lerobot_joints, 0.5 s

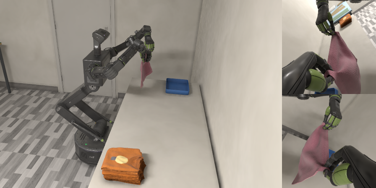R joints 117 45 -77 87 125 -77 -17, 453 -119 1146, 7 16 -98, 33 93 18, 0, tips 18 43 123, 22 58 126, 5 56 124, -12 52 122, -28 54 109. L joints 113 44 -70 88 121 -80 -14, 452 120 1144, 7 -17 -98, -34 92 -18, 0, tips 15 -43 122, 22 -58 125, 4 -58 126, -12 -53 122, -27 -54 109. Torso joints 286. Base. Camera 657 -1957 1827, -10 88 -47, 99 14 4
{"right_j1.pos": 117.5, "right_j2.pos": 45.3, "right_j3.pos": -76.7, "right_j4.pos": 87.5, "right_j5.pos": 125.0, "right_j6.pos": -77.2, "right_j7.pos": -17.1, "right_grip.pos": 0, "right_thumb_x.pos": 17.6, "right_thumb_y.pos": 43.2, "right_thumb_z.pos": 122.6, "right_index_x.pos": 21.8, "right_index_y.pos": 58.2, "right_index_z.pos": 125.8, "right_middle_x.pos": 4.5, "right_middle_y.pos": 56.3, "right_middle_z.pos": 124.3, "right_ring_x.pos": -12.4, "right_ring_y.pos": 52.2, "right_ring_z.pos": 121.9, "right_little_x.pos": -28.0, "right_little_y.pos": 54.1, "right_little_z.pos": 109.5, "left_j1.pos": 112.7, "left_j2.pos": 44.5, "left_j3.pos": -69.7, "left_j4.pos": 88.2, "left_j5.pos": 121.0, "left_j6.pos": -79.6, "left_j7.pos": -14.3, "left_grip.pos": 0, "left_thumb_x.pos": 15.1, "left_thumb_y.pos": -42.6, "left_thumb_z.pos": 122.3, "left_index_x.pos": 21.6, "left_index_y.pos": -58.3, "left_index_z.pos": 125.5, "left_middle_x.pos": 4.0, "left_middle_y.pos": -57.5, "left_middle_z.pos": 125.6, "left_ring_x.pos": -12.2, "left_ring_y.pos": -53.1, "left_ring_z.pos": 121.6, "left_little_x.pos": -27.5, "left_little_y.pos": -54.3, "left_little_z.pos": 108.9, "t1.pos": 285.6, "forward.pos": 0.0, "left.pos": 0.0, "turn_left.pos": 0.0}

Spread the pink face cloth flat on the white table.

{"right_j1.pos": 117.4, "right_j2.pos": 45.6, "right_j3.pos": -76.6, "right_j4.pos": 87.5, "right_j5.pos": 125.1, "right_j6.pos": -77.3, "right_j7.pos": -17.3, "right_grip.pos": 0, "right_thumb_x.pos": 17.1, "right_thumb_y.pos": 56.3, "right_thumb_z.pos": 117.3, "right_index_x.pos": 20.6, "right_index_y.pos": 46.3, "right_index_z.pos": 121.5, "right_middle_x.pos": 4.0, "right_middle_y.pos": 52.9, "right_middle_z.pos": 123.1, "right_ring_x.pos": -12.4, "right_ring_y.pos": 52.9, "right_ring_z.pos": 121.9, "right_little_x.pos": -27.9, "right_little_y.pos": 54.0, "right_little_z.pos": 109.5, "left_j1.pos": 112.9, "left_j2.pos": 44.2, "left_j3.pos": -69.8, "left_j4.pos": 88.1, "left_j5.pos": 120.8, "left_j6.pos": -79.6, "left_j7.pos": -14.1, "left_grip.pos": 0, "left_thumb_x.pos": 17.3, "left_thumb_y.pos": -55.7, "left_thumb_z.pos": 117.2, "left_index_x.pos": 20.1, "left_index_y.pos": -48.1, "left_index_z.pos": 122.0, "left_middle_x.pos": 4.4, "left_middle_y.pos": -51.7, "left_middle_z.pos": 122.8, "left_ring_x.pos": -12.1, "left_ring_y.pos": -53.1, "left_ring_z.pos": 121.3, "left_little_x.pos": -27.4, "left_little_y.pos": -54.3, "left_little_z.pos": 108.9, "t1.pos": 285.6, "forward.pos": 0.0, "left.pos": -87.0, "turn_left.pos": 0.0}
